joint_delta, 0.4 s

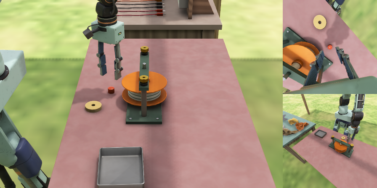R joints -50 34 -8 116 9 30 154, 345 307 87, 1 2 -100, -88 47 0, 50. Torso joints 395. Base. Camera 570 -1074 805, -7 86 -50, 100 8 -1

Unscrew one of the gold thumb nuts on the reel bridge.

R474415458442485648624499 B500500500
